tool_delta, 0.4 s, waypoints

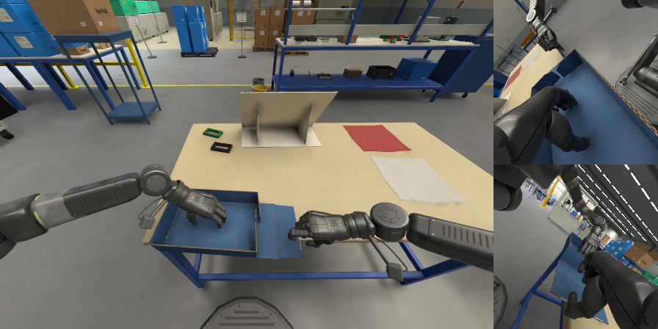R 150 492 186, -47 88 4, -88 -47 7, 26, tips 16 19 106, 16 75 107, 6 44 75, -10 40 66, -21 39 60. L -130 516 255, 1 100 1, -100 0 9, 69, tips 14 -5 124, 20 -88 125, 4 -89 125, -12 -91 122, -27 -90 109. Base. Head 0 39. Camera 533, 0 70 72, 100 0 0

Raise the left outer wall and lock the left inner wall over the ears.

R516486537500502499501t500500500i500500500m500500500r500500500l500500500 L503501510500501500502t501501500i500498500m500499500r500500500l499498499 B500500500
